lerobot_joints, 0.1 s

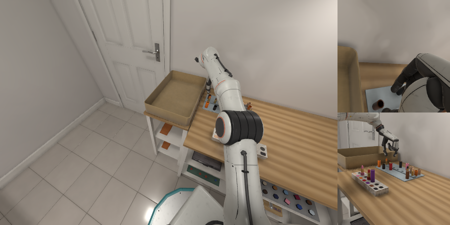R joints -45 50 42 -60 88 44, 693 477 92, -1 -1 -100, 94 -33 -1, 23, tips 21 35 176, 21 98 178, 9 61 105, -14 57 94, -30 56 84. Torso joints 347. Base. Camera -3 215 611, 46 47 -75, 72 -70 0
{"j1.pos": -45.0, "j2.pos": 50.3, "j3.pos": 41.9, "j4.pos": -59.8, "j5.pos": 87.5, "j6.pos": 44.3, "grip.pos": 17, "thumb_x.pos": 21.2, "thumb_y.pos": 35.1, "thumb_z.pos": 176.4, "index_x.pos": 21.5, "index_y.pos": 98.4, "index_z.pos": 178.0, "middle_x.pos": 8.9, "middle_y.pos": 61.4, "middle_z.pos": 105.2, "ring_x.pos": -14.0, "ring_y.pos": 57.3, "ring_z.pos": 93.8, "little_x.pos": -30.1, "little_y.pos": 55.8, "little_z.pos": 84.3, "t1.pos": 347.2, "forward.pos": 0.0, "left.pos": 0.0, "turn_left.pos": 0.0}

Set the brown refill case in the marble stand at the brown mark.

{"j1.pos": -45.0, "j2.pos": 50.9, "j3.pos": 41.2, "j4.pos": -59.7, "j5.pos": 86.9, "j6.pos": 44.8, "grip.pos": 17, "thumb_x.pos": 21.1, "thumb_y.pos": 35.2, "thumb_z.pos": 176.4, "index_x.pos": 21.3, "index_y.pos": 97.7, "index_z.pos": 177.9, "middle_x.pos": 8.7, "middle_y.pos": 61.6, "middle_z.pos": 105.7, "ring_x.pos": -14.0, "ring_y.pos": 57.3, "ring_z.pos": 94.0, "little_x.pos": -29.8, "little_y.pos": 55.9, "little_z.pos": 84.3, "t1.pos": 347.3, "forward.pos": 0.0, "left.pos": -0.1, "turn_left.pos": 0.0}
